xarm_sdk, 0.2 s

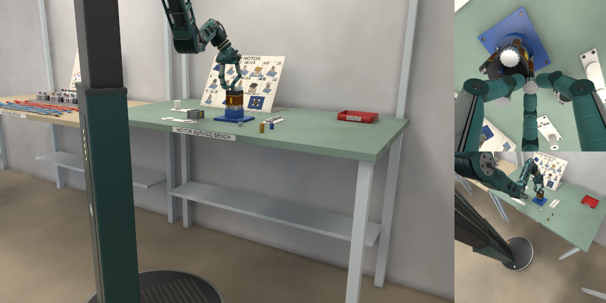R 453 307 1000, -1 0 -100, -88 47 1, 17, tips 0 -16 151, 15 9 151, -14 8 151. Base. Camera -300 -1185 1166, 43 86 -26, 89 -45 0
arm.set_servo_cartesian([452.9, 306.6, 1000.3, 179.5, -0.1, -118.3])
arm.set_gripper_position(98)
arm.move_thumb(0.0, -16.5, 150.9)
arm.move_index(15.0, 8.6, 151.4)
arm.move_middle(-14.5, 8.4, 150.7)
base.move(0.0, 0.0, 0.0)

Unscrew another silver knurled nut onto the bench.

arm.set_servo_cartesian([453.2, 306.5, 1001.3, 180.0, 0.2, -86.8])
arm.set_gripper_position(12)
arm.move_thumb(0.0, -9.0, 147.4)
arm.move_index(2.5, 1.1, 144.9)
arm.move_middle(-4.5, 2.9, 145.2)
